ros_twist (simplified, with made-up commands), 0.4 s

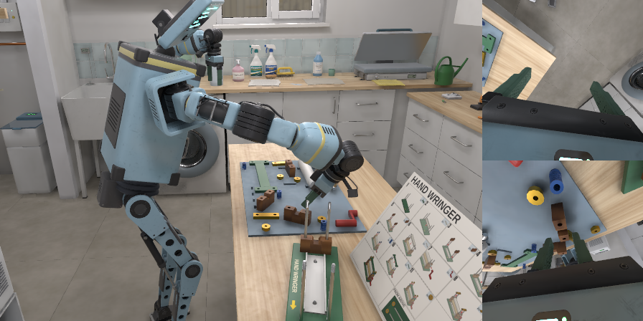R 338 -558 94, -33 44 -84, -79 -61 -1, 36. L 388 304 335, 0 1 -100, 0 100 1, 110. Base. Camera -334 -1443 689, 41 83 -38, 89 -45 -1

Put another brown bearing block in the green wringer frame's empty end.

right_twist: {linear: {x: 0.002, y: 0.002, z: -0.027}, angular: {x: 0.04, y: 0.05, z: -0.08}}
right_gripper: {position: 0.036}
left_twist: {linear: {x: 0.000, y: 0.000, z: 0.000}, angular: {x: 0.00, y: 0.00, z: 0.00}}
left_gripper: {position: 0.110}
cmd_vel: {linear: {x: 0.000, y: 0.000}, angular: {z: 0.000}}
